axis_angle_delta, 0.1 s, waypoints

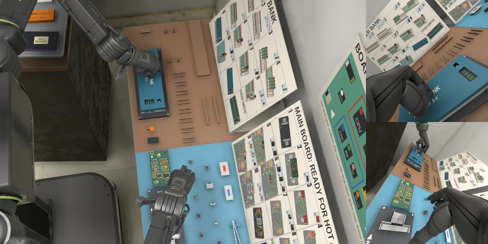R 462 -94 932, 0 1 -100, 42 91 1, 81, tips 13 -10 103, 18 89 104, 3 90 105, -10 90 102, -24 88 86. L 439 291 896, 1 0 -100, -100 1 -1, 0, tips 17 -37 68, 15 -37 104, 5 -37 63, -8 -34 56, -19 -33 50. Base. Camera 417 -417 2140, 7 39 -92, 99 -16 1

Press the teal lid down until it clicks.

right position: 0.1 0.0 0.0; rotation: 0.11 0.06 -0.99 0.5; thumb: 0.0 0.0 0.0; index: 0.0 0.0 0.0; middle: 0.0 0.0 0.0; ring: 0.0 0.0 0.0; little: 0.0 0.0 0.0
left position: -0.1 0.0 2.0; rotation: 0.08 1.00 -0.02 0.8; thumb: 0.1 -0.1 0.0; index: -0.1 -0.7 0.2; middle: 0.0 0.0 0.1; ring: 0.0 0.1 0.0; little: 0.0 0.0 0.0
base: 0.0 0.0 0.0
